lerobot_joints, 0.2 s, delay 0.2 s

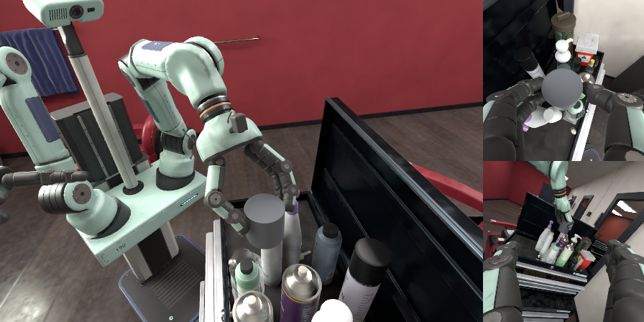R joints 55 -36 6 136 49 98 -80, 395 -265 1387, 80 60 -7, 57 -71 41, 152, tips 0 -92 177, 15 90 178, -15 90 178. L joints -68 43 -66 67 8 60 66, 730 -33 1358, 67 -18 -72, -26 -96 0, 62, tips 0 42 176, 15 -42 178, -15 -43 178. Torso joints 535. Camera 926 -263 1682, -58 57 -58, 73 68 -7
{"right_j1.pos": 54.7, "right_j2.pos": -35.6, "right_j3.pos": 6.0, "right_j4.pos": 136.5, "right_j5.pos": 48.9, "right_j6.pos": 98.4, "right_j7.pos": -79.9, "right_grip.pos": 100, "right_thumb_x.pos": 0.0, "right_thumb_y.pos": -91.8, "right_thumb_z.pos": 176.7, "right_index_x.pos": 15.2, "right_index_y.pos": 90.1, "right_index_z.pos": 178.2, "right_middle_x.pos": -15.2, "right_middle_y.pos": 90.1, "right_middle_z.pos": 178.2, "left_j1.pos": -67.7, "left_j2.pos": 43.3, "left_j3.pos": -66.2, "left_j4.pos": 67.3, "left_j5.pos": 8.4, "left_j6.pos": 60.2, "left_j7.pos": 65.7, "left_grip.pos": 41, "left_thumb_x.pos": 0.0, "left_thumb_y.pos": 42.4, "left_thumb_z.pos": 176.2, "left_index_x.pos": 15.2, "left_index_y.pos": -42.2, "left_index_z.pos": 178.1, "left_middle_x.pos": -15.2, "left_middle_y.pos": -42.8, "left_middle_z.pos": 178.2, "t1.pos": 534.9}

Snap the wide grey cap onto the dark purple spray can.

{"right_j1.pos": 54.6, "right_j2.pos": -35.5, "right_j3.pos": 6.0, "right_j4.pos": 136.4, "right_j5.pos": 48.8, "right_j6.pos": 98.5, "right_j7.pos": -79.9, "right_grip.pos": 100, "right_thumb_x.pos": 0.0, "right_thumb_y.pos": -91.7, "right_thumb_z.pos": 176.7, "right_index_x.pos": 15.2, "right_index_y.pos": 90.1, "right_index_z.pos": 178.2, "right_middle_x.pos": -15.2, "right_middle_y.pos": 90.1, "right_middle_z.pos": 178.2, "left_j1.pos": -53.9, "left_j2.pos": 50.0, "left_j3.pos": -59.9, "left_j4.pos": 51.7, "left_j5.pos": 10.8, "left_j6.pos": 65.2, "left_j7.pos": 61.9, "left_grip.pos": 31, "left_thumb_x.pos": 0.0, "left_thumb_y.pos": 30.2, "left_thumb_z.pos": 174.2, "left_index_x.pos": 15.2, "left_index_y.pos": -32.4, "left_index_z.pos": 176.9, "left_middle_x.pos": -15.2, "left_middle_y.pos": -33.0, "left_middle_z.pos": 177.0, "t1.pos": 534.9}
